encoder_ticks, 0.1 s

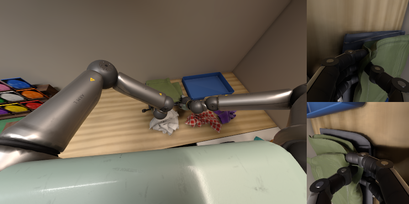R joints 75 60 -123 118 -7 -49 -73, 521 -256 816, 64 5 -77, -76 -7 -64, 3, tips 0 -8 143, 23 -9 141, 0 12 148, -23 2 145. L joints 83 -11 -124 93 -73 -46 25, 504 -51 820, 64 5 -77, 77 5 64, 3, tips 0 17 144, 23 5 144, 0 -3 146, -23 1 144. Torso joints 772. Base. Head -5 58. Camera 124 -8 1484, 52 -4 -85, -9 -100 0
2901,2733,653,3389,1966,1492,1222,3,0,-8,143,23,-9,141,0,12,148,-23,2,145,2994,1927,632,3104,1213,1527,2331,3,0,17,144,23,5,144,0,-3,146,-23,1,144,772,0,0,2048,1992,2709

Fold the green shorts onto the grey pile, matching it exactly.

2899,2734,652,3390,1970,1490,1220,0,0,12,131,23,-12,140,0,-7,139,-23,-9,140,2993,1928,631,3108,1211,1525,2336,0,0,-6,132,23,14,139,0,12,139,-23,10,139,772,0,0,2048,1992,2709
